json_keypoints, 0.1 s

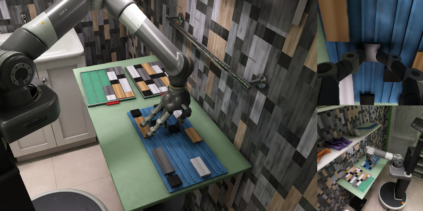R 521 -287 44, 0 0 -100, -92 40 0, 17, tips 0 -20 176, 30 122 159, 0 21 178, -30 125 157. Base. Camera -162 -827 818, 58 53 -62, 70 -72 3
{"arm": {"points": [520.4, -286.7, 163.5, 537.7, -294.2, 43.6, 503.4, -279.4, 43.5], "thumb": [0.0, -19.7, 176.3], "index": [30.3, 122.0, 159.4], "middle": [0.0, 20.9, 178.2], "ring": [-30.3, 124.8, 156.9]}, "base": [0.0, 0.0, 0.000]}

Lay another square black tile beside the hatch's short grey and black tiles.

{"arm": {"points": [520.4, -286.3, 162.1, 530.6, -290.6, 42.1, 510.1, -281.8, 42.1], "thumb": [0.0, -15.2, 174.3], "index": [30.3, 122.6, 158.4], "middle": [0.0, 12.9, 175.7], "ring": [-30.3, 123.3, 158.5]}}
